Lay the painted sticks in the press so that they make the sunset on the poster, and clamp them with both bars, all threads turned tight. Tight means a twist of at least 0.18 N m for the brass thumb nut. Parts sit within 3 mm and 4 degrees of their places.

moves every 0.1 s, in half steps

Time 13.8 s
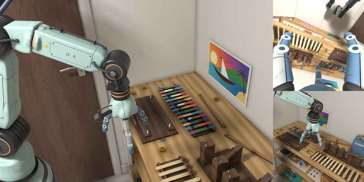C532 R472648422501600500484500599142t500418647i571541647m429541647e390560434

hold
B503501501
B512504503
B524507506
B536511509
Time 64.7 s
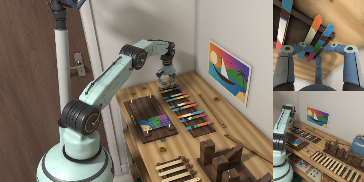C532 R524719607501600500472500596030t500477633i519512632m480512632e477634537

R500520503502502501500
R500520503
R502516501
R500510500
hold
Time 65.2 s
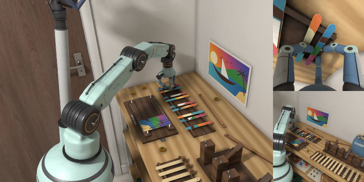C532 R524723607500600501473499596030t500478632i519512632m480512632e477637537

hold
Rt500504500i496497500m504498500
hold
Rm504498500
Rt500503501i496498500m504497500
Rt500498501i496497500m504497500
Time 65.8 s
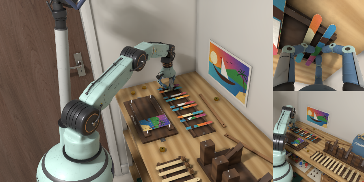C532 R524723607500600501473499596022t500481632i516509632m484510633e477637537

Ri496497500m504497500
Ri496497500m504497500
Ri496497500m504497500
Ri496497500m504497500
Ri496497500m504497500
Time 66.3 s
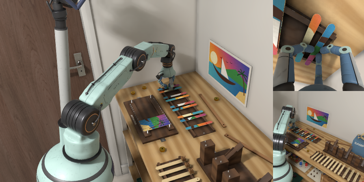C532 R523723607500600501473499596015t500479633i511507633m489507633e477637538

Ri496497500m504497500
Ri496497500m504496500
Ri495496500m505496500
Rt500503499i499498499m501498499
Rt500505498i497497497m503497497
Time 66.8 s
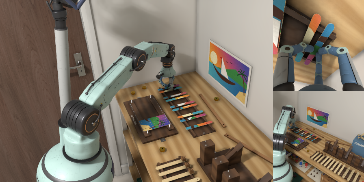C532 R523723607500600501473499596011t500478633i507505633m493505633e477636537

Rt500506497i496497495m504497495
hold
hold
R500486500
R498466496
R489450473
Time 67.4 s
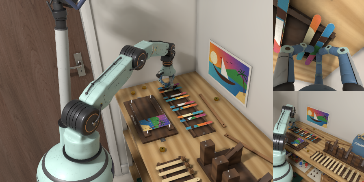C532 R523720607500600501473499596010t500478633i507505633m493506633e477634537

R476450447
R467468424
R461488409
R458498403
R458500403497498500500
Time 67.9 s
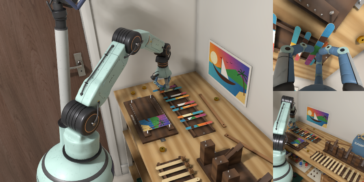C532 R514713587501600502473499596010t500478633i507505632m493506632e473607523

R458500403
R458500400
R459500402499500502500
R458500403
R457500405
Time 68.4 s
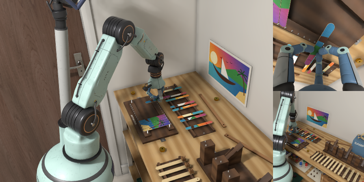C532 R503713560501600501472499596010t500478633i507505632m493506632e468590507

R459500405
R461504409
R463510416
R474522440
R487530469
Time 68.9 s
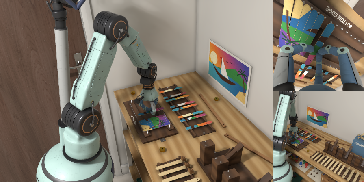C532 R493715537501600501472499596010t500478633i507505632m493506632e463582496

R495522491
R498508499
hold
R500500500
hold
hold
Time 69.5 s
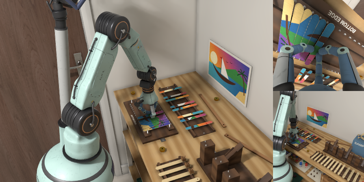C532 R492718536500600501472499596010t500478633i507505632m493506632e464583497

R502504501
R503508503500502500500
R504510501
R503510500
R500506500t500504498i500499498m500498498
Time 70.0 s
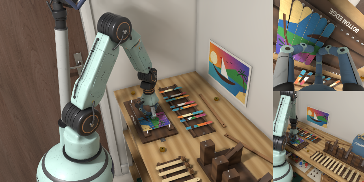C532 R493721536500600501473500596010t500478633i507505632m493506632e466584499

Rt500501499i507503499m492503499
R500502500t500499499i512506500m488505500
Rt500498500i513506501m487506501
R500500500
Ri504502501m496502501
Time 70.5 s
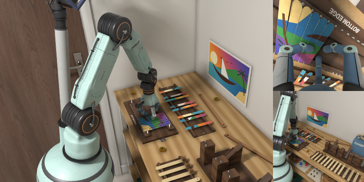C532 R493721536500600501473499596029t500477632i519511632m481511632e466585499

hold
hold
R503482500t500501500
R511464499
R541464495
R570474490
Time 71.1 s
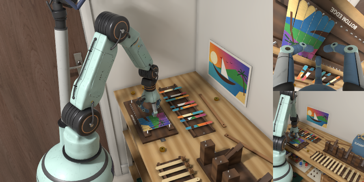C532 R497715535500600501473499596030t500477633i520512633m480512633e464582496

R591488487
R597496486
R597500486
R600500486501498498500
R601502484
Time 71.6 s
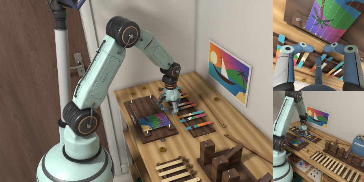C532 R520713532500600501473499596030t500477633i520512633m480512633e475588495

R598502485
R595508488498500499500
R585514487
R556526492
R524532496
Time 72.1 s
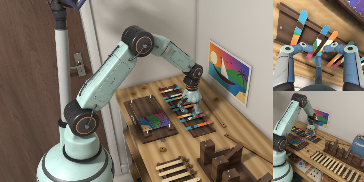C532 R545715528500600501472499596030t500477633i520512633m480512633e487599495

R506522499
R500508500
hold
hold
R500500500
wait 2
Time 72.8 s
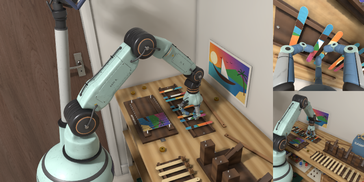C532 R547719528500600501472500596030t500478633i520512633m480512633e488601496

R500510500500498500500
R500522503
R500522503
R502516501
R500508500
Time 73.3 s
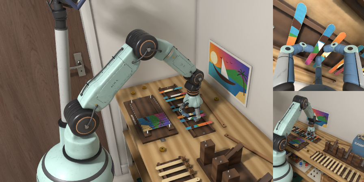C532 R547723528500600501471500596030t500478633i520511632m480512632e490603497

hold
R500506500i500500501
Rt500505500i496498501m504498501
hold
hold
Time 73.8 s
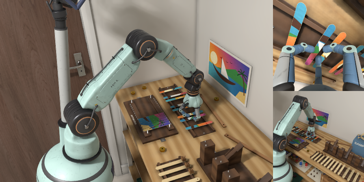C532 R547723528500600501471499596026t500480633i518510632m482510632e490603497

Rt500499500i500500501m504498501
Rm501499501
Rt500501498i497498498m501498499
Rt500504498i495497497m502498497
hold
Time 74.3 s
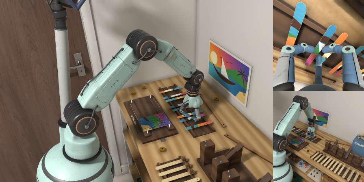C532 R547724528500600501471500596020t500481632i515509632m486509631e490603497

Ri496497498
Rm502498499
hold
hold
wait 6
R500482500
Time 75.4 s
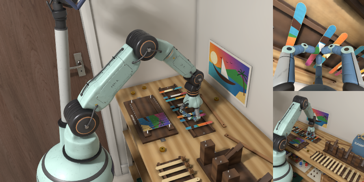C532 R547724528500600500471500596018t500482632i513509631m486509631e490603497

R494464501
R469452506
R440452513t500504499i497497499m503497499
R415468518
R401488520
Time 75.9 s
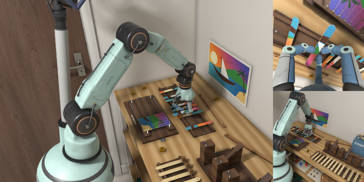C532 R535713531501600501471500596016t500482633i512508631m487509631e480593495

R394498522
R394500522
R397500522
R397500522
R397504522
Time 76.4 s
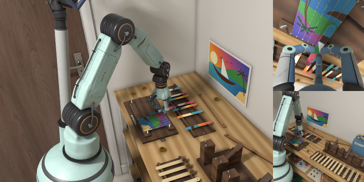C532 R506713537501600501471500596016t500482633i512508632m488508632e467584496

R407508519
R436522512
R468532507
R489522504
R497508500
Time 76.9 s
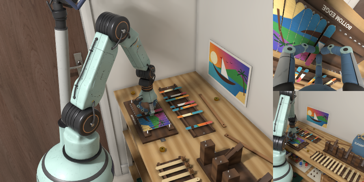C532 R491718540501600501471500596016t500482633i512508632m488508632e464584499

R500500500500500500500
R500500500
hold
hold
R500504497
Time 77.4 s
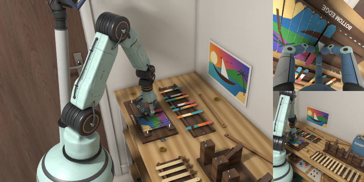C532 R491719540501600501471500596016t500481633i512508632m488508632e464584500

R501508496500502500500
R501510498
R500508500t500504497m501498498
R500506500t500502498i501499499m499499499
Rt500498498i505501500m495501500
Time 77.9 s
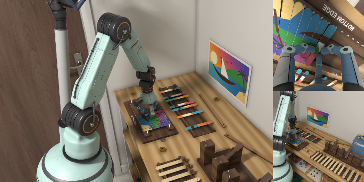C532 R491721540500600500472500596016t500481633i512508631m488508631e465585500

Rt500496499i508503501m493503501
Rt500496500i508503502m493503502
hold
hold
hold
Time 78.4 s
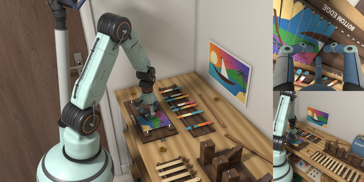C532 R491721540501600501472500596030t500477633i520511633m481511633e465585501

R502484501
R507468504
R531466513
R559472525
R576486534
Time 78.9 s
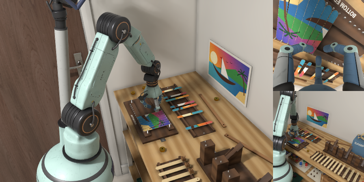C532 R500714543500600500472500596030t500477633i520511633m480511633e465584499

R586496537
R588500538
R586502537
R585502539
R588502538501502498500
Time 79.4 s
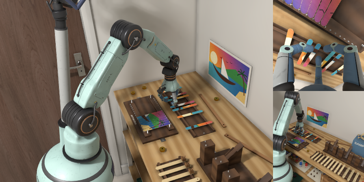C532 R524713554500600500472500596030t500477633i520511633m480511633e476595505

R582508536
R573516531
R546526520
R519532508
R505520504
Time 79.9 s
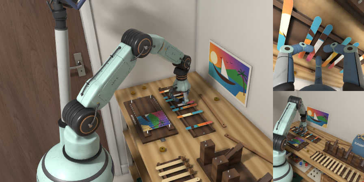C532 R537719559500600500473500596030t500477633i520511633m480511633e484607511

R502508501
R500500500
hold
hold
hold
R500510500
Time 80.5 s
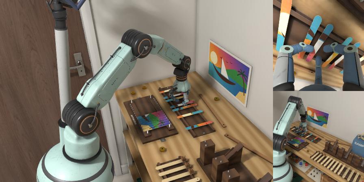C532 R537720560501600501473499596030t500477633i520511633m480511633e485607511

R501520498
R501522498
R500516500
R500508500
R500504500
Rt500505501i495497500m504497500
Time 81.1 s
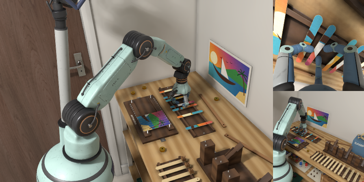C532 R538723559501600501473500596029t500478632i520511633m480511633e486609512

hold
Rm505497500
Rt500498501i495497500m505497500
Rt500498500i495497500m505497500
Rm505497500
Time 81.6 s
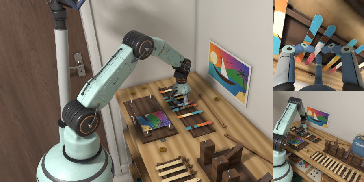C532 R538723560501600501473500596019t500480633i514509633m486508633e486609512

Ri495497499m505497499
Ri495496499m505496499
Rm505496499
Ri496496500
Ri496496500m504496500
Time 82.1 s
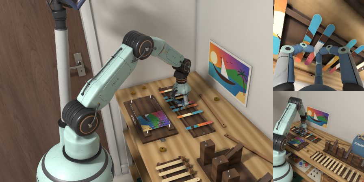C532 R538723560501600501473500596012t500478633i508506633m492506633e486609512

Ri496496500m504496500
Rt500503500i499498499m501498499
Rt500505498i497497496m503497496
Rt500506497i496497495m504497495
Ri496496496m504496496
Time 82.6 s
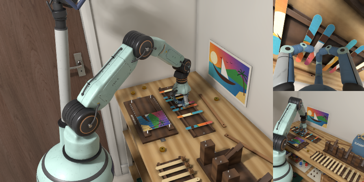C532 R538723559501600501473500596011t500479632i507506633m493506633e486609512

hold
hold
R500488500
R496470499
R477452494
R453448485
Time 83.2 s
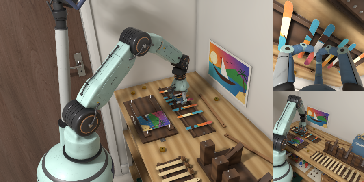C532 R534716558501600501473499596010t500479633i507506633m493506633e483605510

R431466477
R413488473
R408500471
R406500469499498502500
R406498469
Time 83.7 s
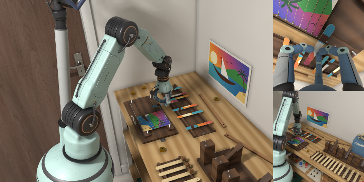C532 R510713551501600501472500596010t500478633i507506633m493505633e471591504

R408500471
R410504470
R419510472
R444522483499498502500
R475530493
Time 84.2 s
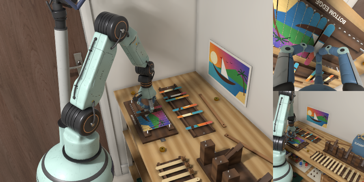C532 R490717544501600500471500596010t500478633i507506633m493505633e463584500

R493522499
hold
hold
hold
R501500498
hold
